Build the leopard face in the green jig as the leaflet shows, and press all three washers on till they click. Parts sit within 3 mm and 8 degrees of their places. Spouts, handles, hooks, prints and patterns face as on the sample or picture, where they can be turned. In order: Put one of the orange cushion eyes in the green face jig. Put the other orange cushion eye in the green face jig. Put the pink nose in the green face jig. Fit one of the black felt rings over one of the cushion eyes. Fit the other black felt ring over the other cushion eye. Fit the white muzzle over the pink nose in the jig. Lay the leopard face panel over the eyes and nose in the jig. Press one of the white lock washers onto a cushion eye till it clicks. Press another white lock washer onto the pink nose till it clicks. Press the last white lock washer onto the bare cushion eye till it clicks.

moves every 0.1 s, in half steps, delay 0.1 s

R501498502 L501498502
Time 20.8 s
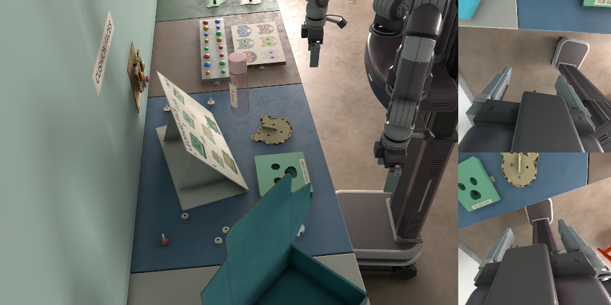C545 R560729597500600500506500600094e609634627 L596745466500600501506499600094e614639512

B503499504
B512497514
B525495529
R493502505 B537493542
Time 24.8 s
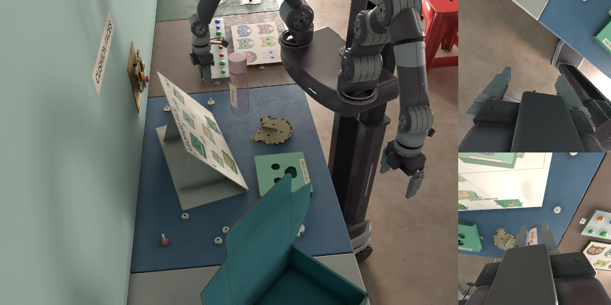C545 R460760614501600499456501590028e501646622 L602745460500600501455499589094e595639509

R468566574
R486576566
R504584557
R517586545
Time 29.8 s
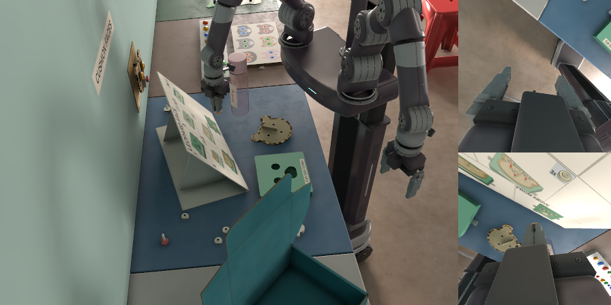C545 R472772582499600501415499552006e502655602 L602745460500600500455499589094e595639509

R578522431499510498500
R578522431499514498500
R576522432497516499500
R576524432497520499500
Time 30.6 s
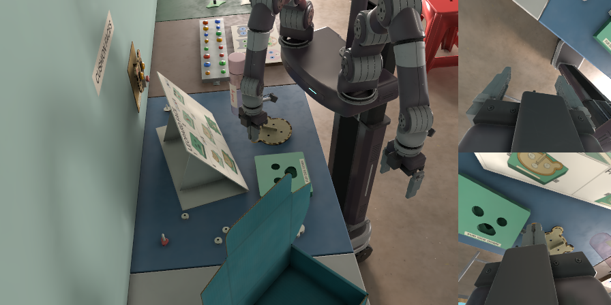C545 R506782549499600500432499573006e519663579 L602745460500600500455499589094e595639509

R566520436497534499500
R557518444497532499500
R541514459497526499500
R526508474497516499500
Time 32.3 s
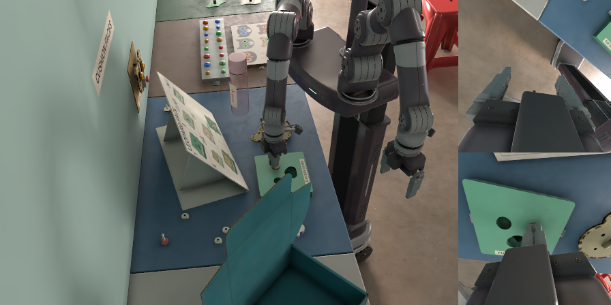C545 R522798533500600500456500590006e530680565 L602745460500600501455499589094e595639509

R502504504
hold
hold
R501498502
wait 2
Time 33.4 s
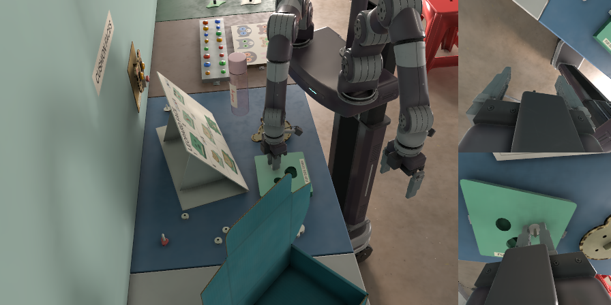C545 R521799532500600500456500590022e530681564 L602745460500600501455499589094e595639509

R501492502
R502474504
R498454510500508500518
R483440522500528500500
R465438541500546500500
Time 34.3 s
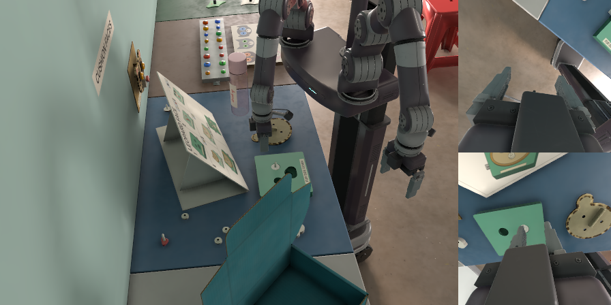C545 R511783545500600499496501600040e523664576 L602745460500600501455499589094e595639509

R436482591502546499500
R437484593502542499500
R436486591503536501500
R434486592503530501500
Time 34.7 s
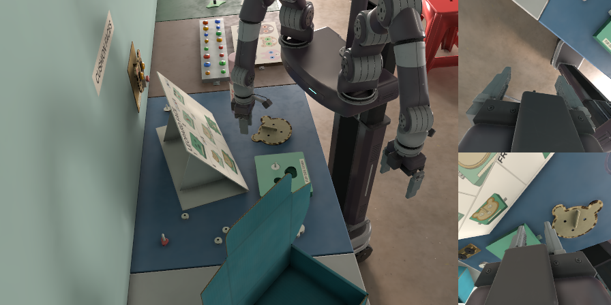C545 R498779562501600499528501596040e513658588 L602745460500600501455499589094e595639509

R435488594501526502500
R434488592501520502500
R437488593503514501500
R435488594503508501500
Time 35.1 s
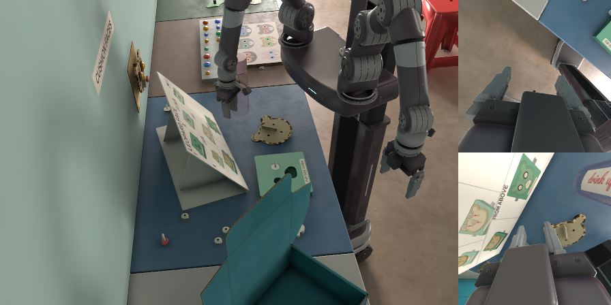C545 R482776583500600499550501587040e504655601 L602745460500600501455499589094e595639509

R434488592
R434488592503496501500
R435488594504492505500
R432490593506486510500
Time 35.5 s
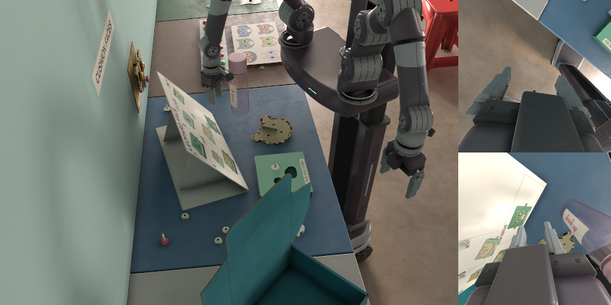C545 R469774601500600499553500585040e497655615 L602745460500600501455499589094e595640509

R429492590508480514500
R427496584509476516500
R420504579508470518500
R415518568508464518500
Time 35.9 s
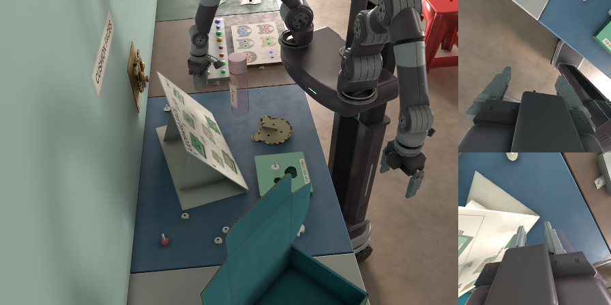C545 R452772622491600503540501592040e493656625 L602745460500600501455499589094e595639509

R410532550506458519500
R406544530504452520500
R411556509503448518500
R415564494501444519500
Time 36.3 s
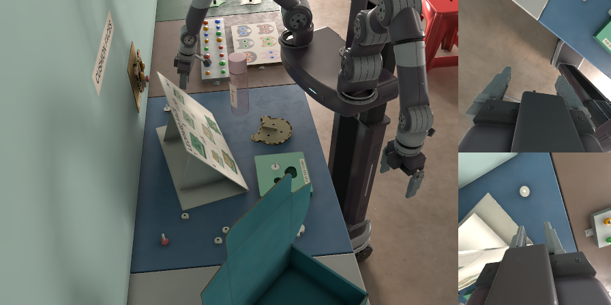C545 R436777632479598502515501599040e484665632 L602745460500600501455499589094e595639509

R421564487499442520500
R432556487499444518500
R452540489496456512500
R471524493498472510500
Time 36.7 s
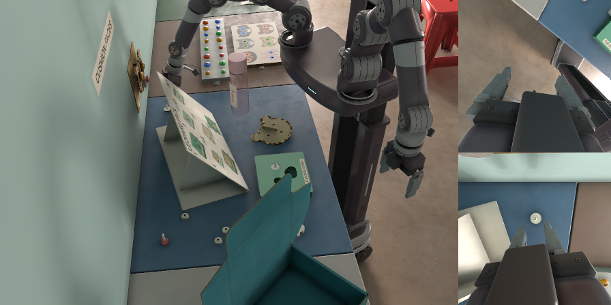C545 R416792630468594489468500595040e477683635 L602745460500600501455499589094e595639509

R486510497498486505500
hold
hold
R500516500
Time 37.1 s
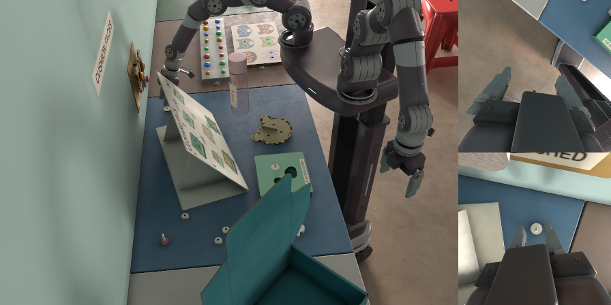C545 R412795629467593483456500590040e476690637 L602745460500600500455499589094e595639509

R499530503501500502500
R499528503
R501518502
R503514501
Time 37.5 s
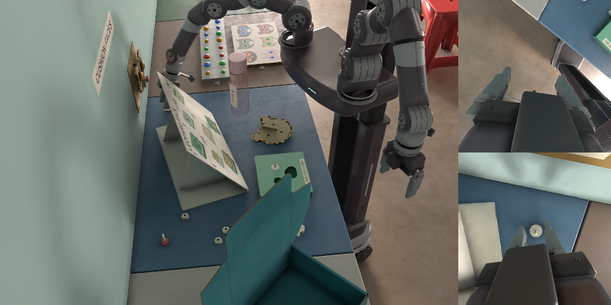C545 R411800629466593484456500590040e476694637 L602745460500600500455499589094e595639509

R503510501
R503506501
hold
hold
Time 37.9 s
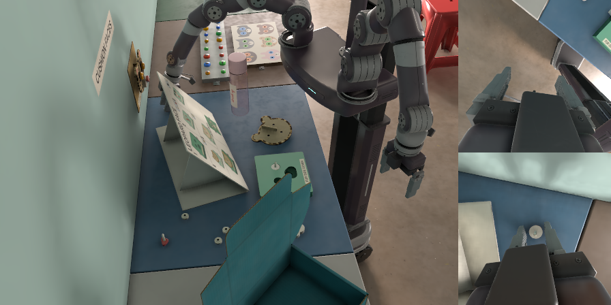C545 R412803629466593484456500590040e476697637 L602745460500600500455499589094e595639509

R501498502500500500460
hold
hold
hold
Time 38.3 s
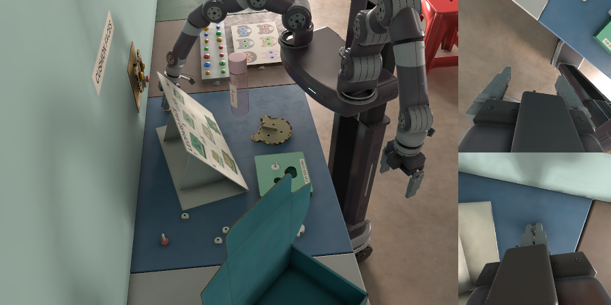C545 R411803629466593484456500590006e476697637 L602745460500600500455499589094e595639509

hold
hold
R502476499
R503454501500502500500
R509436501500512500500
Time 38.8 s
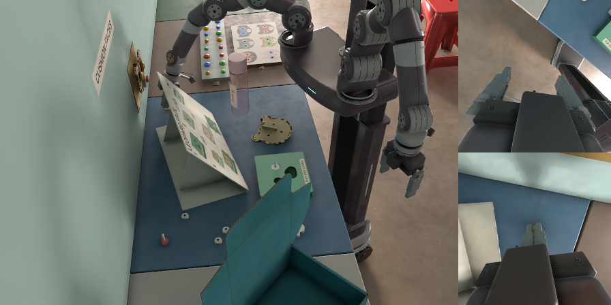C545 R411801629466593484456500590006e476695637 L602745460500600500455499589094e595639509

R521426498500526500500
R550428495500542500500
R577438492499554498500
R587450490499556498500
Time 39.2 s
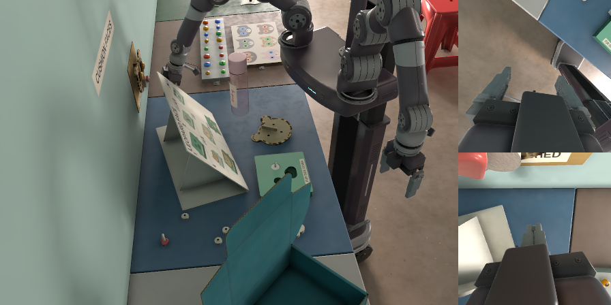C545 R419785628463592492479500598006e480678634 L602745460500600500455500589094e595639509

R587462490500550500500
R592470488500546500500
R599470483501544497500
R597476468501542497500
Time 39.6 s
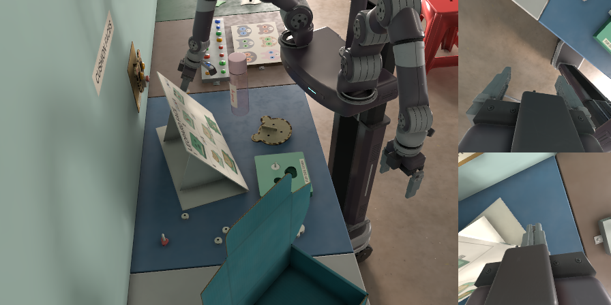C545 R438776625462592506516501599006e485661626 L602745460500600500455500589094e595639509

R591482454502538499500
R581492434500532500500
R570500419499528498500
R556506410499524498500
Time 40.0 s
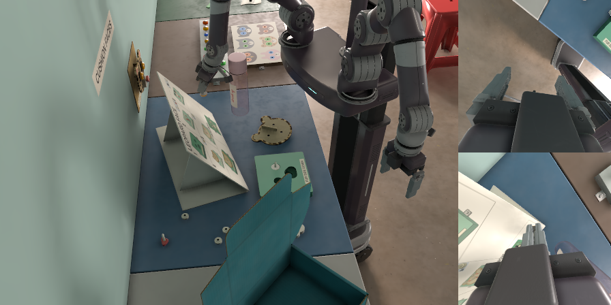C545 R454773615465592515540500592006e493654613 L602745460500600500455500589094e595639509

R542512403500520500500
R536516399500514500500
R535518397499508498500
R536516399
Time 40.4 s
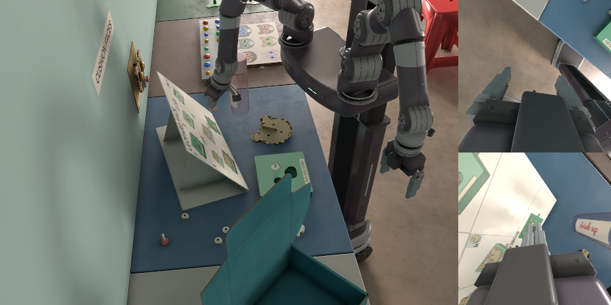C545 R466776590468592521554500584006e500657594 L602745460500600500455500589094e595639509

R541516401498498501500
R549516404498492501500
R554514406497486499500
R558514409499482498500
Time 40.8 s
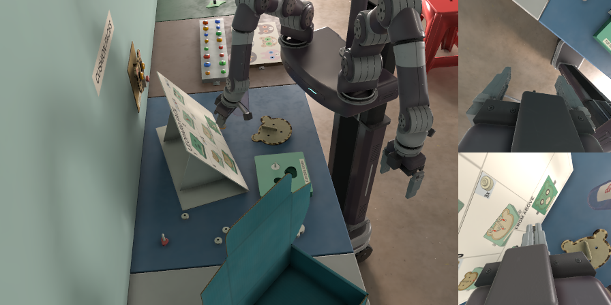C545 R474779571467592520552500585006e508662580 L602745460500600500455500589094e595639509

R563512411499478498500
R569512415497472499500
R572510418497466499500
R574510422499462498500
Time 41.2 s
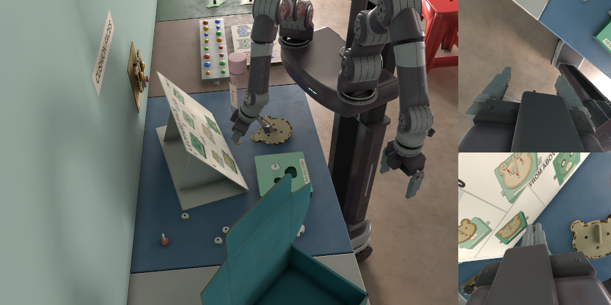C545 R490782549464592513534500594006e520666570 L602745460500600500455499589094e595639509

R576508423499458498500
R578510422499450498500
R578510422497446499500
R577508425497442499500
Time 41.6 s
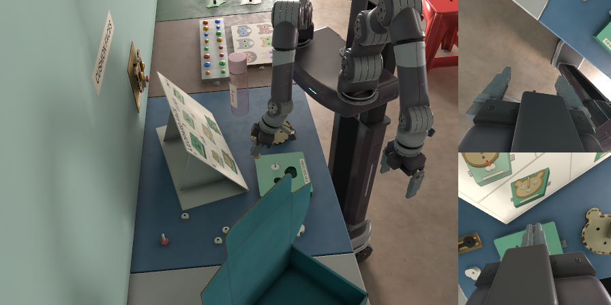C545 R506784531462593501501499600006e533670564 L602745460500600500455499589094e595639509

R576508427499438498500
R562508440499446498500
R541504459499462498500
R521500478500478500500
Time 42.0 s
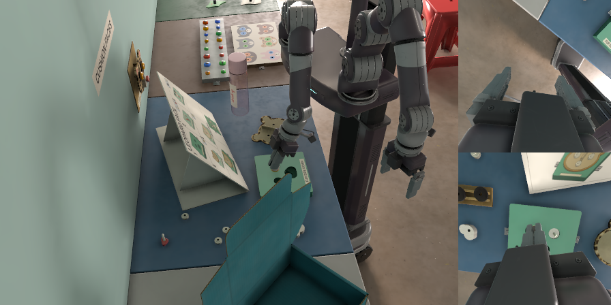C545 R521786517465593486462500592006e543673561 L602745460500600500455499589094e595639509

R508500494
hold
hold
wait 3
R500498504
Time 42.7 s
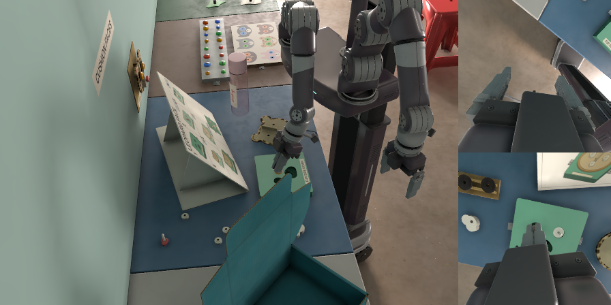C545 R523786515466593484456499590006e545674560 L602745460500600501455499589094e595639509

hold
hold
R501518502
R500538500
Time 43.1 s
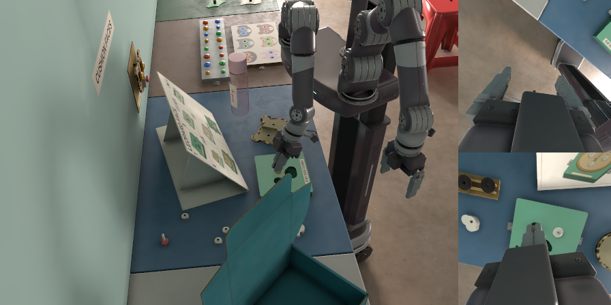C545 R523786515466593484456500590006e545674560 L602745460500600500455499589094e595639509

R502544499497500499500
R502540499
R503528501
R501518502
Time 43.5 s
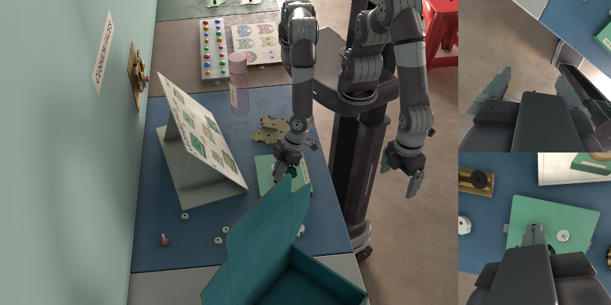C545 R523796515466593484456500590006e544681558 L602745460500600501455499589094e595639509

R501512502
R500508504
R502504504
hold
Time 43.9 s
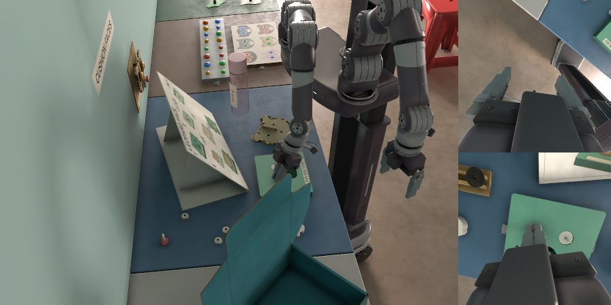C545 R523799515466593483456501590006e544684557 L602745460500600501455499589094e595639509

hold
R502498504500500500516
R502496504 L497500503497500499460
R502480504 L482508510497500499460
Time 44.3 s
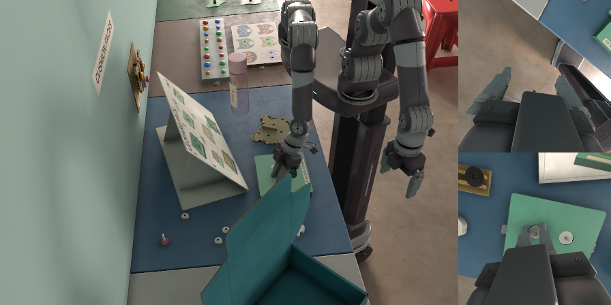C545 R523799515466593483456500590022e544684557 L602745460500600500455500589094e595639509

R500464504 L470514517500498500460
R500472504 L478510514500498500474
hold
R499498503500500500504 L497500503
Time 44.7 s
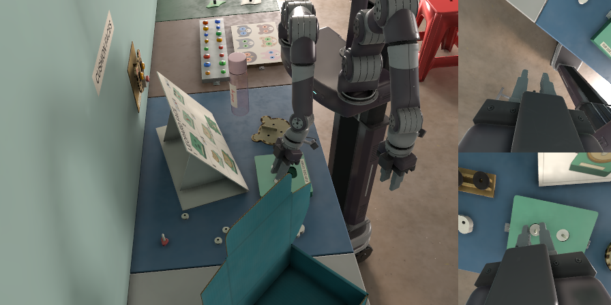C545 R523794515466593483456501590022e545680558 L598748462500600500454500589028e593639509

R494484511500494500500 L469514513
R481464523500488500500 L431534531501498502500
R458464545500480500500 L408544540500496500500
R437478567500472500500 L405546542500496500500
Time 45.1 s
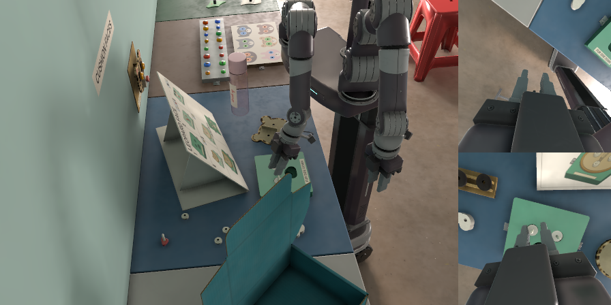C545 R520789518467593481450500587026e543675560 L588753466500600500453500588028e590640508

R431490578500468500500 L405548544499496503500
R432498582500466500500 L405548544499496503500
R435500583500466500500 L408546540501494502500
R436500581499466498500 L412544539
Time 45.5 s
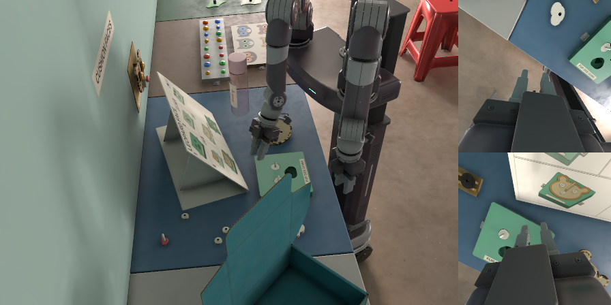C545 R505787535473593474431500572026e529669569 L567764474501600500451501587028e578644506

R436502581510466492500 L429536534499496503500
R438504580522468486500 L452524524
R450504562527474482500 L475512513
R467506542529482481500
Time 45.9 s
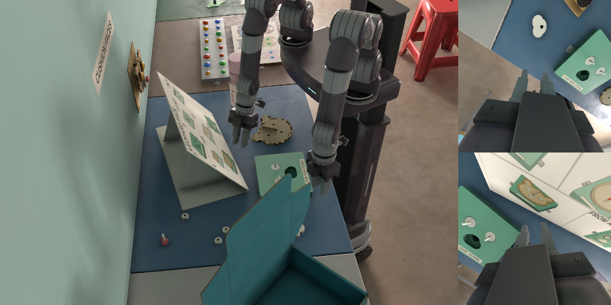C545 R490788551485597479416499554026e516668585 L553771480501600500448501586028e566650504

R486506523529490481500
R496506510530496483500
R501502502520498490500
R503498501507500497500
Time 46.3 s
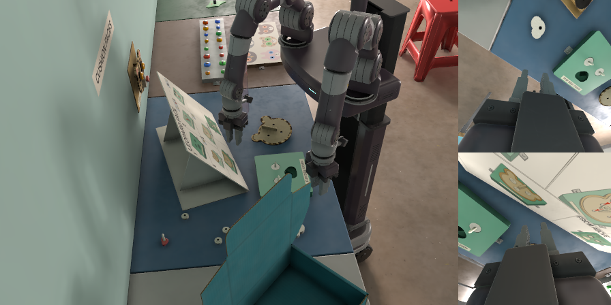C545 R487789555499600496413501549026e508671584 L553771479500600500448500586028e566650504

hold
R501498502
hold
hold
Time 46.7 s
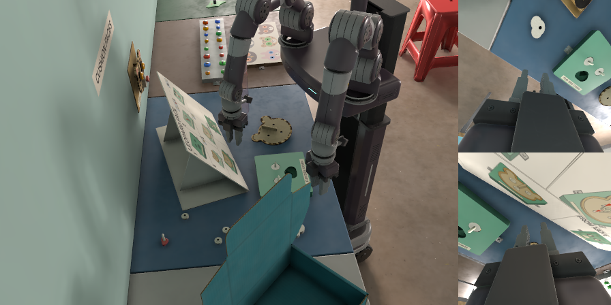C545 R487789555500600500413500549026e508671583 L553771480500600500448500586028e566650504

hold
L500498504
R503498501
L502496504
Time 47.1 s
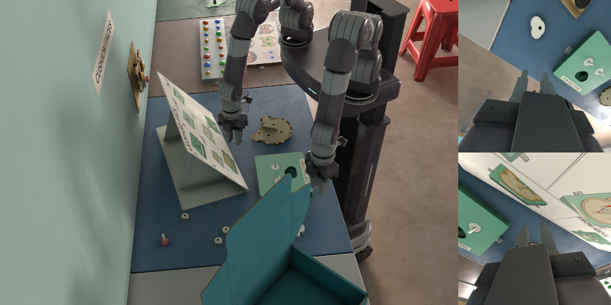C545 R487789555500600500413500549026e508672583 L553771480500600500448500586028e566650504

R501498502
hold
B500501499
B499504493
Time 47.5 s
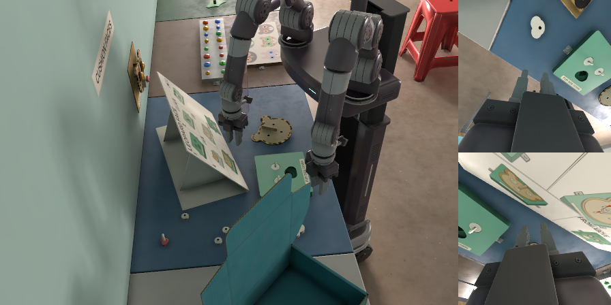C545 R487789555500600500413500549026e508672583 L553771480500600500448500586028e566650504

B497508484
B495514475
B494519466
B493524457
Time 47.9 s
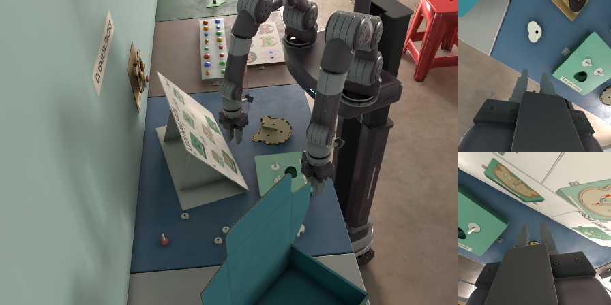C545 R487789557500600500416500554026e510671583 L549771479500600500453501589028e564650503

B492528450
B492532443
B491536436
B490539431
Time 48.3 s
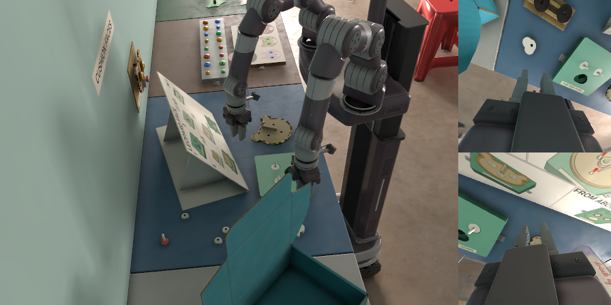C545 R491789563500600500425500567026e517672585 L539771475500600500468500595028e558650497

B489540427
B489543423
B489544421
B489545420
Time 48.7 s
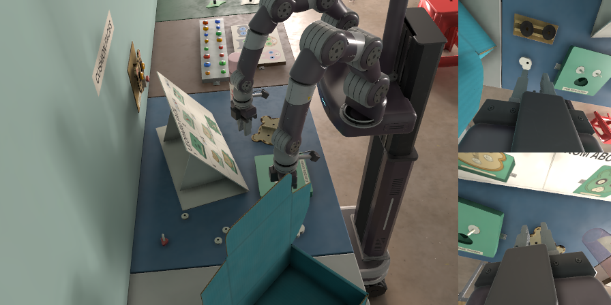C545 R497788569500600500442500582026e527672585 L524771473500600500491500600028e548650490

B489545420
B489544421
B489543423
B490541427
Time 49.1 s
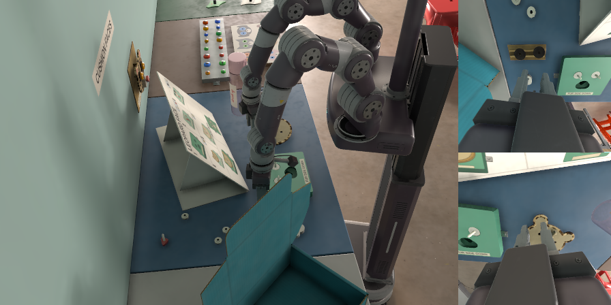C545 R505789575500600500464500593026e538672583 L508771474500600500515500599028e535650486

B490539431
B491535437
B491531443
B492527450
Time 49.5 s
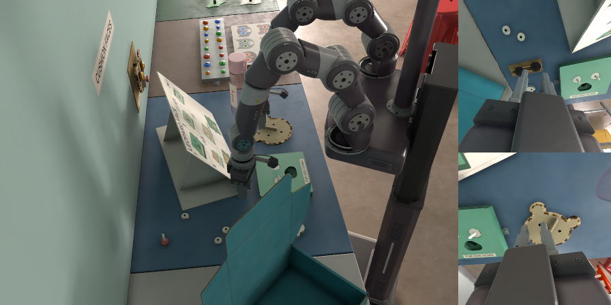C545 R512789578500600500484500599026e547672579 L495771479500600500535500594028e523650485

B493523458
B495519466
B496514475
B497509484
